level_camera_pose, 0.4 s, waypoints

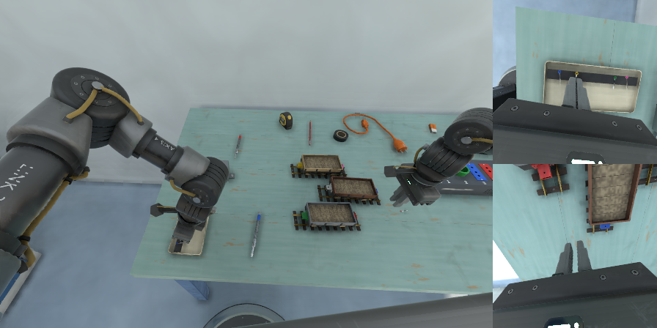R 464 576 336, 1 100 2, -5 -2 100, 10. L -190 622 262, -37 93 7, 19 0 98, 1. Base. Head -6 50. Camera 1484, 0 76 64, 100 0 0
R616644334501600502495498600010 L452656316463593507519500598001 B500500500 E500500

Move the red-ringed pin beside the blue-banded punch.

R638655337500600500490500599010 L452656316463593507519500598000
